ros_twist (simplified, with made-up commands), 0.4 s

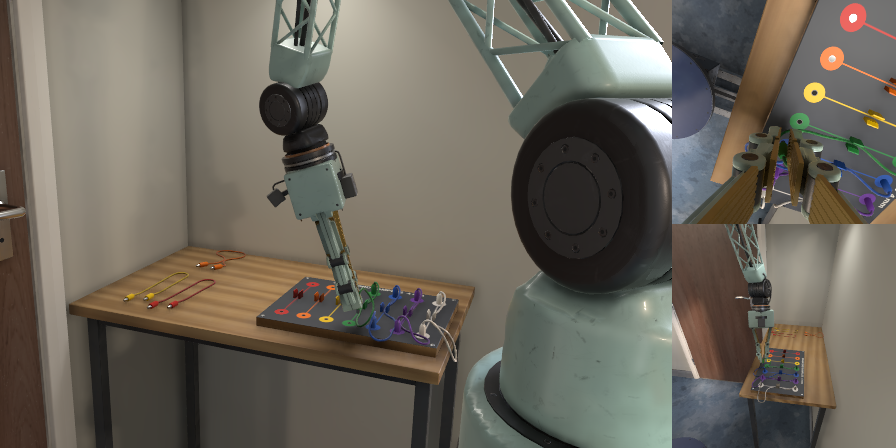R 409 -476 878, -30 -8 -95, 26 -96 0, 9. Base. Camera 85 531 1284, 32 -91 -25, -94 -34 3

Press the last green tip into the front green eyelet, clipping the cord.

twist: {linear: {x: 0.010, y: -0.034, z: -0.003}, angular: {x: 0.00, y: 0.00, z: 0.00}}
gripper: {position: 0.000}
cmd_vel: {linear: {x: 0.000, y: 0.000}, angular: {z: 0.000}}
